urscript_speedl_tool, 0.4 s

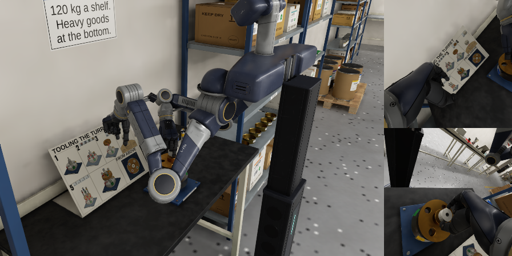R -69 697 1201, 0 100 0, 27 0 -96, 24, tips 15 20 125, 15 74 125, 7 43 74, -10 41 65, -21 39 60. L -245 551 1030, 0 100 0, 64 0 -77, 24, tips 15 -19 125, 15 -74 125, 6 -43 74, -10 -40 66, -21 -39 60. Base. Camera 892, 1 44 90, 100 -2 0

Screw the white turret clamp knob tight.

speedl(in_tool([0.001, 0.000, -0.001, -0.01, 0.00, -1.43]), a=5) # right
rq_move(192) # right
set_thumb([0.000, 0.000, 0.000]) # right
set_index([0.000, 0.000, 0.000]) # right
set_middle([0.000, 0.000, 0.000]) # right
set_ring([0.000, 0.000, 0.000]) # right
set_little([0.000, 0.000, 0.000]) # right
speedl(in_tool([-0.001, 0.001, 0.000, 0.00, 0.00, 0.00]), a=5) # left
rq_move(191) # left
set_thumb([0.000, 0.000, 0.000]) # left
set_index([0.000, 0.000, 0.000]) # left
set_middle([0.000, 0.000, 0.000]) # left
set_ring([0.000, 0.000, 0.000]) # left
set_little([0.000, 0.000, 0.000]) # left
set_base([0.000, 0.000, 0.000])
